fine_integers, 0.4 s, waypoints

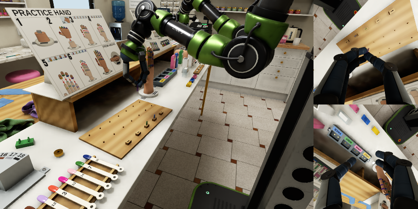R 493 -377 271, 0 0 -100, -75 66 0, 45, tips 0 -31 146, 12 31 147, -12 31 147. L 493 149 177, -10 -5 -99, 68 73 -11, 0, tips 0 4 144, 12 -6 146, -12 -4 146. Base. Camera 171 727 433, 34 -82 -46, -92 -40 4
49303,-37682,27120,13019,-28568,-26,4510,0,-3145,14551,1152,3075,14681,-1151,3075,14682,49305,14910,17736,-11242,-28448,1281,0,0,398,14428,1152,-570,14602,-1151,-366,14589,0,0,0

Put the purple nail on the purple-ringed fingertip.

49291,-37729,27103,13022,-28574,-34,4486,0,-3131,14575,1152,3030,14721,-1151,3030,14721,52747,1510,26379,-11189,-28544,500,0,0,-178,14167,1152,31,14302,-1152,117,14376,-1,-3,0
